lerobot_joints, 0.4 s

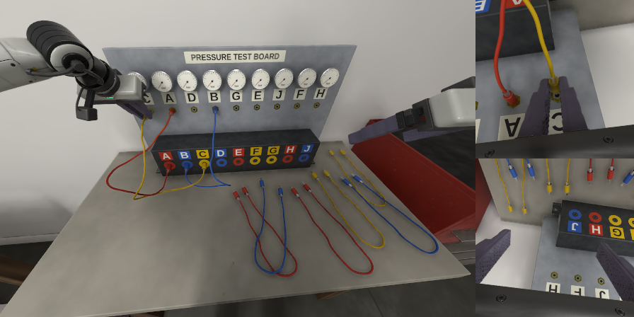R joints 83 89 -52 130 -96 84 -139, 441 -369 274, 64 0 -77, 0 100 0, 128. L joints 107 48 -95 91 -107 69 -132, 657 265 244, 64 0 -77, -1 100 0, 14. Torso joints 360. Base. Head -4 42. Camera 153 -6 486, 74 -5 -67, -7 -100 0
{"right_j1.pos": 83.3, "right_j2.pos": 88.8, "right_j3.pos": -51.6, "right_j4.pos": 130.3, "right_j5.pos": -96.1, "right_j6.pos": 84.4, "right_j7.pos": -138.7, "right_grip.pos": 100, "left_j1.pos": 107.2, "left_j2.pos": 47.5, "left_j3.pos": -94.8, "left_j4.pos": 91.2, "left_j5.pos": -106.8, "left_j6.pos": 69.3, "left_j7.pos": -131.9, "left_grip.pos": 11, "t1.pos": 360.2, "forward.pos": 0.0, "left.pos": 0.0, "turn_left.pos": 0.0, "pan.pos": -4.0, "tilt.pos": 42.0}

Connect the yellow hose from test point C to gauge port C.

{"right_j1.pos": 83.3, "right_j2.pos": 88.8, "right_j3.pos": -51.6, "right_j4.pos": 130.2, "right_j5.pos": -96.1, "right_j6.pos": 84.4, "right_j7.pos": -138.7, "right_grip.pos": 100, "left_j1.pos": 107.0, "left_j2.pos": 46.9, "left_j3.pos": -94.8, "left_j4.pos": 90.1, "left_j5.pos": -106.8, "left_j6.pos": 69.1, "left_j7.pos": -132.3, "left_grip.pos": 0, "t1.pos": 360.2, "forward.pos": 0.0, "left.pos": 0.0, "turn_left.pos": 0.0, "pan.pos": -4.1, "tilt.pos": 42.0}
